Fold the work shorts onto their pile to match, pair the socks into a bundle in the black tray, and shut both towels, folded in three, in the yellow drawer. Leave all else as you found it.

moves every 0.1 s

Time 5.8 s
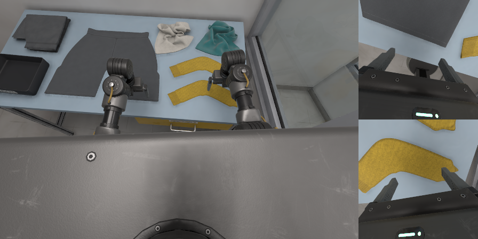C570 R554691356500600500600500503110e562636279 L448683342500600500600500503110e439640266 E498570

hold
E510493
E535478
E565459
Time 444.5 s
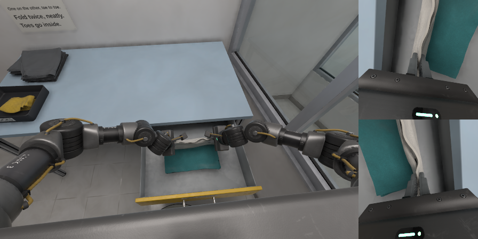C556 R540696344469588537492459591008e618613294 L495696340524588542508541409006e418610303 E494556

R501513481501500500500 L501513481501500500500
R501511483 L501512483
R502512483502500500500 L502512483501500500500
R502512485 L502512484501500500500
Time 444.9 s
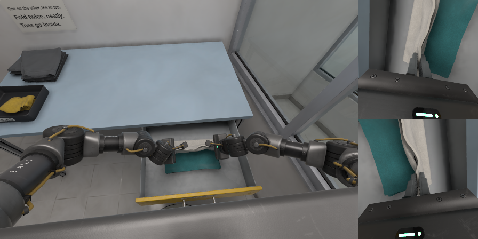C556 R541701337469587539492457590008e619616288 L496701333524587543508543410006e418614300 E494556

R502512485 L502512485502501500500
R501512486501500500500 L501512486
R501512486502500500500 L501511486501500500500
R501512486 L501511487501500500500
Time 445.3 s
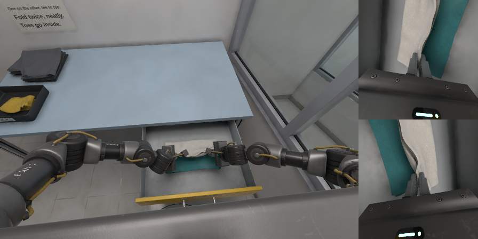C556 R541706331469586540492455589008e620619284 L497706327524586545508544411006e418617297 E494556

R501511487 L501511487501500500500
R501511488501501501500 L501511488501500500500
R501510489 L501511488501500500500e505504498
R501510489501500500500 L501510489
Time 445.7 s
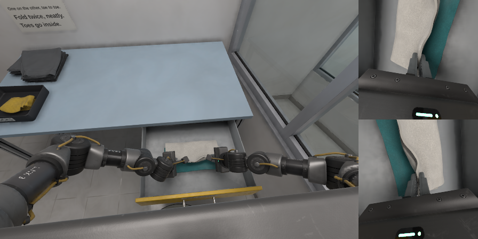C556 R542710326468585541493454589008e620621280 L497710322524586546508546411006e420619295 E494556

R501510490501500500500 L500510489501500500500
R501511489501500500500 L500510489501500500500
R501510490501500500500 L501510490
R500506494 L501506494
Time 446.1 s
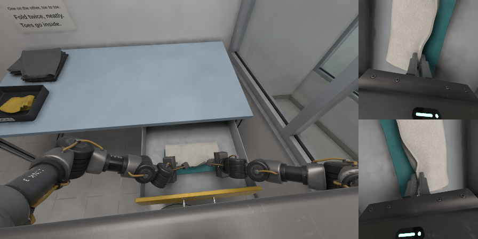C556 R542714323468585542492453588008e620623277 L497714318524585547508547412006e421621294 E494556

R500502498
hold
hold
hold
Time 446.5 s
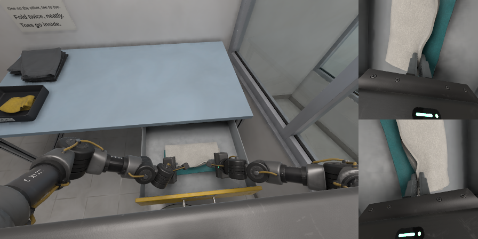C556 R542714322468585542492453588008e619624276 L497714318524585547508547412006e421622293 E494556

R500497497499501500528 L500498497499500500529
R501495494497501499500 L500497495497500501500
L500498495
L500499498
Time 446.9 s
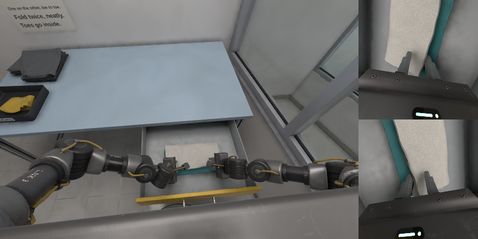C556 R542713321470586540492455589036e620623277 L497713317523586545508544411035e421622293 E494556

hold
R500499499 L500499500
R500498494498500500500 L500498495498500499500
R501496489496500500500 L500496490496500499500
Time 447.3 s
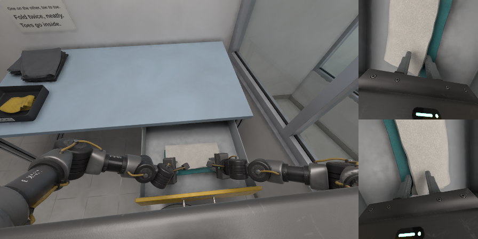C556 R542713319469587539492457590036e620623276 L497713315524587543508543410035e420622293 E494556

R502493488495500500500 L500493487495500499500
R502491489495500500503 L499490488495500500503
R502487494495500500500 L499487493496500500500
R501484498495500499500 L500485498496500500500
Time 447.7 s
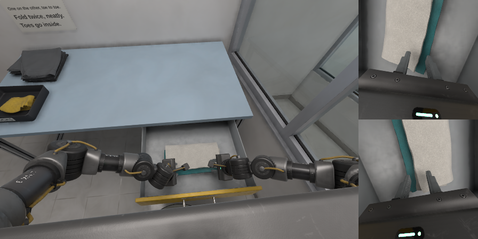C556 R543708316470589533493463593039e623620277 L497708312524589538508537407038e417622292 E494556

R501482501496500499500 L499483501496500500500e495494504
R500481501497500500500 L499481501497500500500
R500480500e506489510 L499478501498500499500
R500479499499499500500e506489510 L498477501
